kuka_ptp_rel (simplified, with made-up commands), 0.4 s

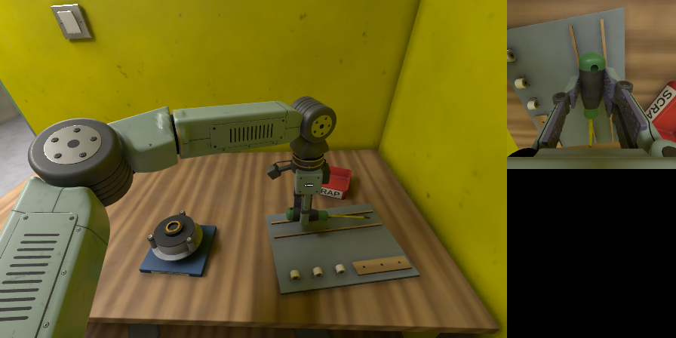R joints -30 113 99 84 66 84 -156, 789 -117 70, 1 0 -100, 96 27 1, 32. Torso joints 607. Base. Camera 359 -165 511, 75 30 -58, 33 -94 -6

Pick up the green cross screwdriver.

PTP_REL {A1 -3.51, A2 -2.74, A3 -10.09, A4 2.82, A5 3.65, A6 7.81, A7 34.87}
GRIP(17.9)
